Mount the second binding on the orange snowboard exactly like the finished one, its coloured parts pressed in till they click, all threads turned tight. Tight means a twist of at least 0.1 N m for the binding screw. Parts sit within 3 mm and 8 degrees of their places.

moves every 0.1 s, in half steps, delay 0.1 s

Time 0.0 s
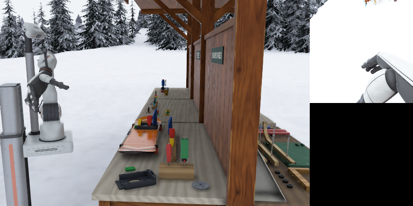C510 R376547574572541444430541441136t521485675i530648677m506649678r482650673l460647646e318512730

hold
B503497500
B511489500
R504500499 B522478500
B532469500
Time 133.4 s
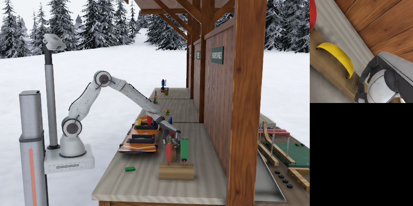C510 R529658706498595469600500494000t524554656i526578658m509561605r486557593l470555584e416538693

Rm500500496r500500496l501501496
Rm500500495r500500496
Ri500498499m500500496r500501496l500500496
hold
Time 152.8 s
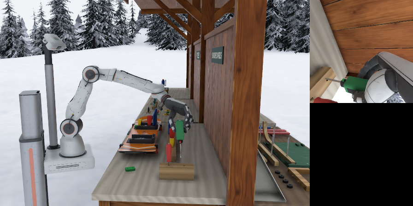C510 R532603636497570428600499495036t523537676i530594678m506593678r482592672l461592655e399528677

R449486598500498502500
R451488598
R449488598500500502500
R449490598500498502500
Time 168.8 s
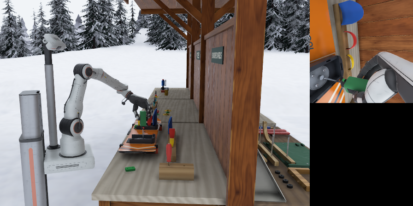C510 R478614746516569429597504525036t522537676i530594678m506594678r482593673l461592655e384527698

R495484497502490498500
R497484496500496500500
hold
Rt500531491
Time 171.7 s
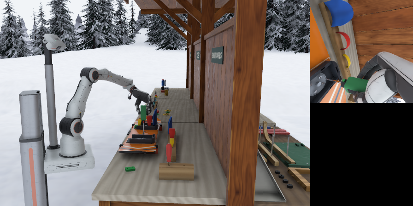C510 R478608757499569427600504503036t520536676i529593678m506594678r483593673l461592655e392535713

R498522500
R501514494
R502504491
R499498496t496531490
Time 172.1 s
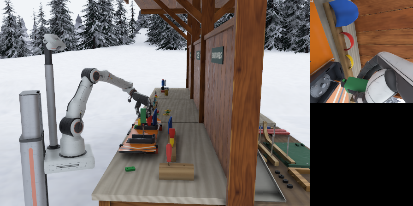C510 R479612757499569427600504503036t520536676i529593678m506594678r483593673l461592655e393535714

hold
hold
R501498496
R503498495
R503500493
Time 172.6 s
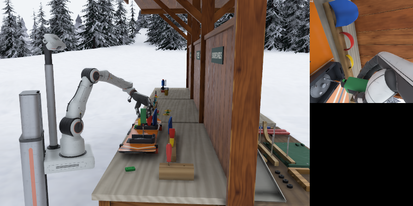C510 R479612756500569427600504503036t519536676i529593678m506594678r483593673l461592655e393535714

R501502494
R501502494t495530490l502498499
R501502494
R499506494
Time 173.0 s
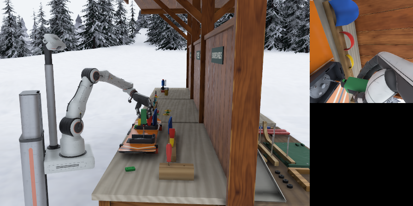C510 R479613756500569427600504503036t519536676i529593678m506594678r483593673l461592655e393535714

R497512496l501499500
R498518498
R498522498
Rt499532491i500486496
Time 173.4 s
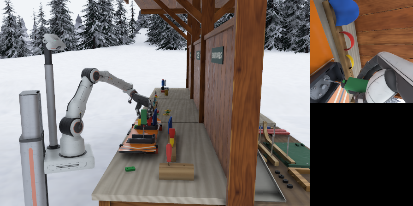C510 R480614756501569427600502503036t516535676i529592677m506593677r482594673l461593655e393535714

R495518495t509533491l500499499
hold
hold
hold
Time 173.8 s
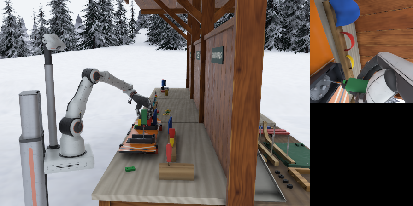C510 R480615756501569427600503503036t516535676i529591677m506593677r483593673l461593655e393536715

hold
hold
hold
R496516493
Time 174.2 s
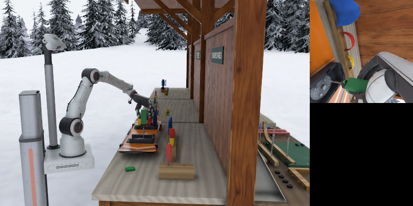C510 R480615756500569427600503503036t516535676i529592677m506593677r483593673l461593655e393536715

hold
hold
hold
hold
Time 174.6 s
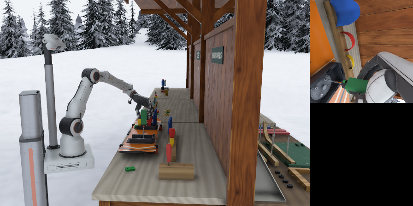C510 R480615756500569427600503503036t516535676i529592677m506593677r483593673l461593655e393536714

hold
hold
hold
hold
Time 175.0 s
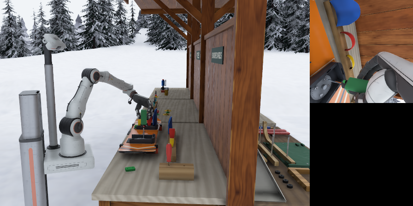C510 R480615756500569427600503503036t516535676i529592677m506593677r483593673l461593654e393536714

hold
hold
hold
hold
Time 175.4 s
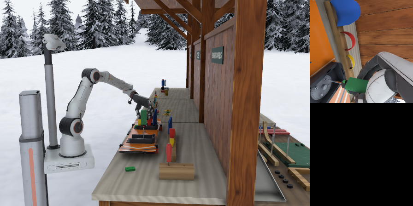C510 R480615756500569427600503503036t516535676i529591677m506593677r483593673l461593654e393535714

hold
hold
hold
hold
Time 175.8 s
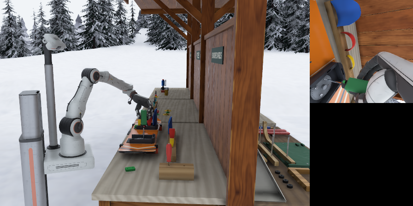C510 R480615756501569427600503504036t515534676i529590677m506592677r483593673l461593654e393535714

Rt510535490i500490497m500494498r500496499
hold
hold
R495500497500500502500
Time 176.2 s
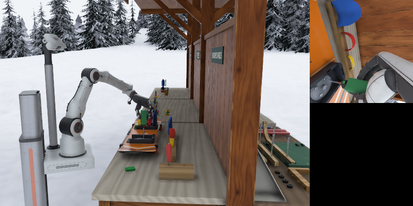C510 R480615756502568427600503505036t514533676i530589676m506592676r483593673l461593654e393535714

R493492497500496502500
R491490498502490500500t511535490m500494499
R491490498502486500500
R491490498500484500500t508534490i499487497m500493498l499500500
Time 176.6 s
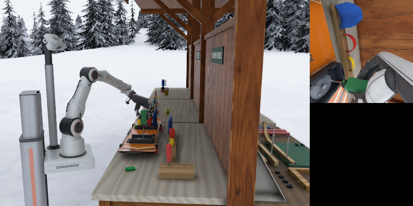C510 R479615756507569428599504513036t518535676i530592677m506593677r483594673l461593654e391533711

R494492499500484500500
R494492499502484498500t504531491i499483496m500491497l500499500
R495490497502484498500
R497484496500488498500
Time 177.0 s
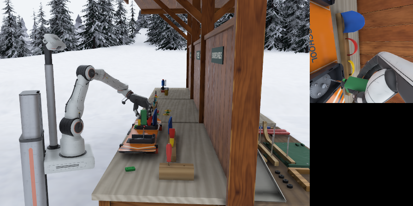C510 R478614756516569429596504526036t521537676i530595678m506594678r483593673l461593654e387530706

R497484496500494500500t501530491i499481494r500496499
R498488498
hold
hold
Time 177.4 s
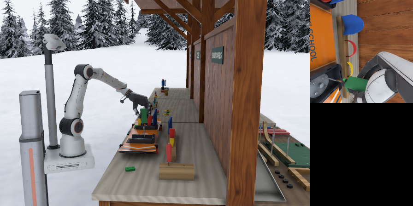C510 R478612756520569430595504531036t521537676i529595678m506594678r482592673l461592654e385528703

Rt499530491
R497496496
R494490493500506498500
R491482488500512500500
R489478484500514500500
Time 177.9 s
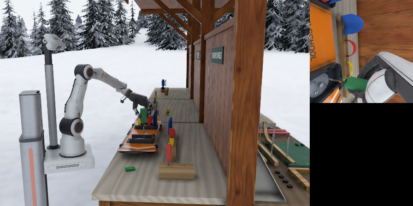C510 R477611755518569429596503527036t520537676i529594678m506594678r482593673l461592654e385529703

R486480482500514500500t499530491r501495499
R487482484500512500500
R487484484498512500500t498530491
R487486484498512500500
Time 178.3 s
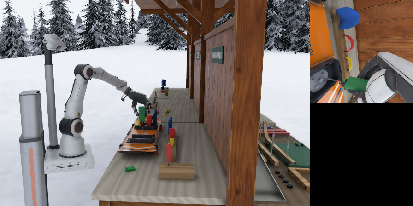C510 R475607752511569428598503518036t520537676i529594678m506594678r483593673l461592654e385528703

R489488484500512500500
R489486484500512500500
R489486484498512500500
R487486484498512500500t497530491m501490496
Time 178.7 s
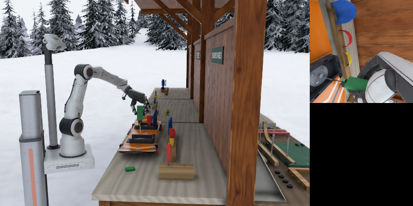C510 R472605749504569428600503509036t519537676i529594678m506594678r483593673l461592654e385528703

R489490484500510500500
R494492489500506500500
hold
hold
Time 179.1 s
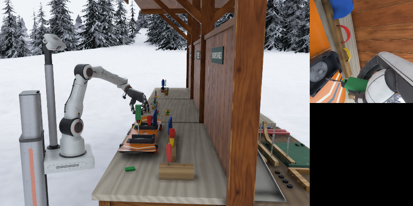C510 R470603746500569428600504503036t518536676i529593678m506594678r483593673l461592655e385528702

hold
hold
R494512501
R489526506
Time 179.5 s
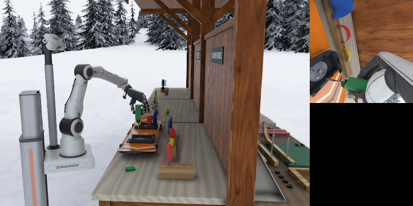C510 R470603746500569427600504503036t518536676i529593678m506594678r483593673l461592655e385528702

R487532507498500498500t497530491i500483495l501499500
R489528504
R494522499
R500512492
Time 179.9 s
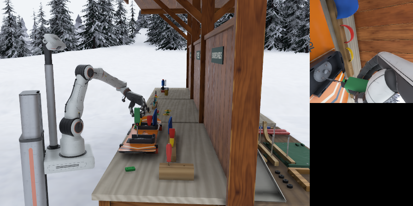C510 R468610748500568427600503503036t518536676i530593678m506594678r483593673l461593655e385529705

R502504491
hold
hold
R498498498
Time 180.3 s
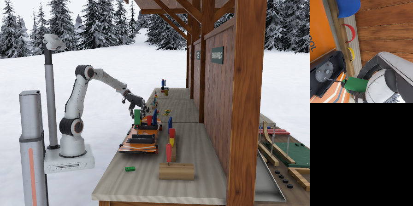C510 R468612747500568427600503503036t518536676i530593678m506594678r483593673l462593655e386529705

R500500498t496530491l501499500
hold
R501500496
R501502494
R501504494
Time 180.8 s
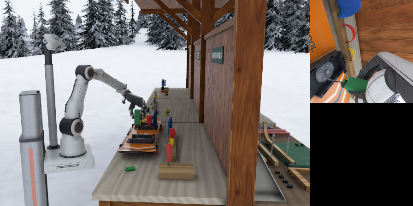C510 R468613747500568427600503503036t517536676i530593678m506594678r483593673l462593655e386529705

R499508496
R499514496
R497520496
R497526496
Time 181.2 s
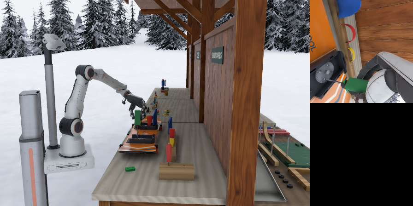C510 R469613747501568427600502503036t515535676i530592677m506593678r483594673l461593655e386530705

R497526495t510533491i500487497m500492498r500494498l500499500
R496522493501500504500
R494520491
hold
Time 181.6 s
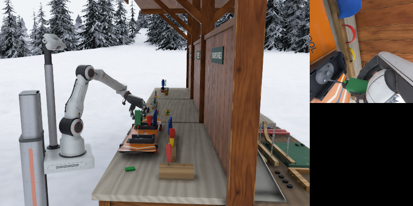C510 R469614747501568427600502504036t514535676i529592678m506593677r482593673l461593655e386530706

hold
hold
hold
hold
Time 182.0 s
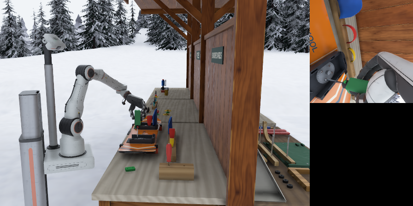C510 R469614747501568427600503504036t514535676i529592678m506593677r482593673l461593655e386530706

hold
hold
hold
hold
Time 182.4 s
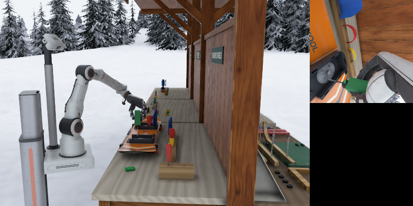C510 R469615747501568427600503504036t514535676i529592678m506593678r482593673l461593655e386530706

hold
hold
hold
hold
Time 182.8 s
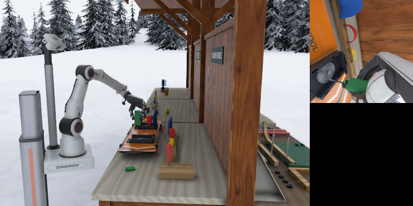C510 R469615747501568427600503504036t514535676i530592678m506593678r482593673l461593655e386530706

hold
hold
hold
hold
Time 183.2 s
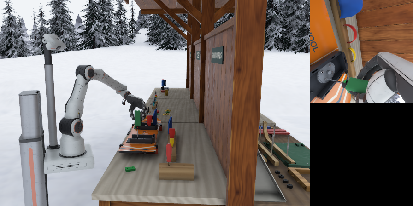C510 R468615747501568427600503504036t514535676i530592678m506593678r482593673l461593655e386530706

hold
hold
hold
hold
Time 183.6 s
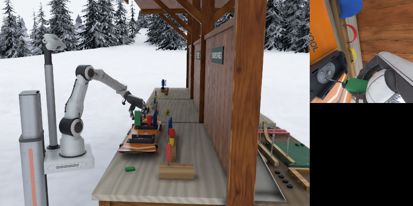C510 R468615747501568427600503504036t514535676i530592678m506593678r482593673l461593655e386530706

hold
hold
hold
hold
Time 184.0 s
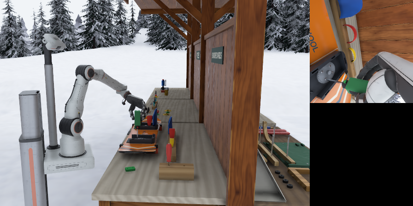C510 R468615747501568427600503504036t514535676i530592678m506593678r482593673l461593655e386530706

hold
hold
hold
R497504495498498500500
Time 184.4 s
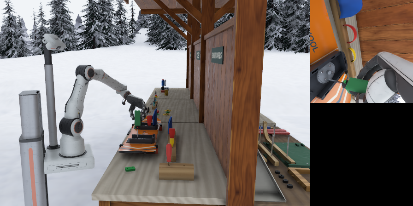C510 R468615747501568427600503504036t514535676i530592678m506593678r482593673l461593655e386530706

R495494495500492500500
R495492495500486500500
R495494495500482500500t506532491i499484495m500492497r500496499l500499500
R493494497500480498500t502531491i499481494
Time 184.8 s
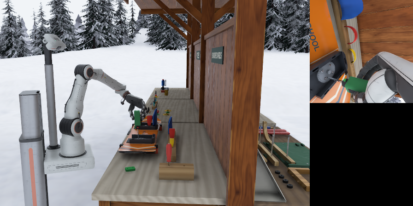C510 R468614747504568427600504509036t520536676i530595679m506593678r482591673l461593655e384529703

R493494497500480498500
R493494497500480500500t500531491l500499500
R493494497500482500500
R495488497502488500500
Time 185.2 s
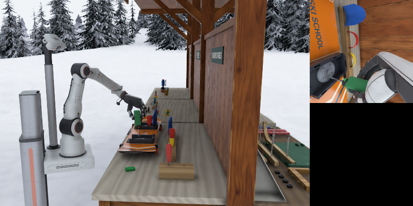C510 R467613747517568428597503526036t519536676i530594678m506593678r482592673l461592655e379526696

R498482498502492500500
R500486498t500530491i499482494r501496499l500499500
hold
hold
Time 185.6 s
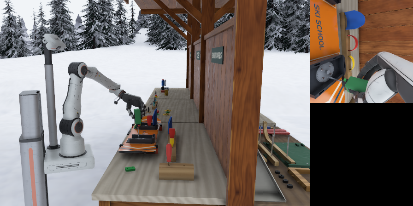C510 R467611747521568430595503531036t518536676i530594678m506594678r482592673l462591655e378525693

R502490498500506500500
R504482497500512500500t499530491
R506480499500514500500
R506482499500514500500
